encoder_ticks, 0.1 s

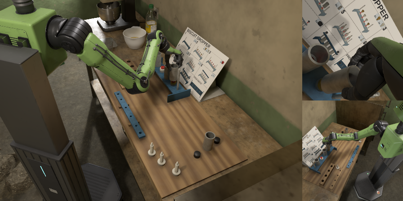R joints 19 33 96 -92 28, 517 -448 190, -17 -22 -96, 79 -61 0, 40, tips 15 18 124, 24 73 126, 6 73 125, -10 43 56. Torso joints 887. Base. Camera -622 -697 969, 71 24 -66, 32 -95 0
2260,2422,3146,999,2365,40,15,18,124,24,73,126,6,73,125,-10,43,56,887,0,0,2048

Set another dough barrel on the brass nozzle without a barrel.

2256,2423,3144,1007,2365,25,15,29,123,23,67,124,6,68,124,-10,43,56,887,0,0,2048
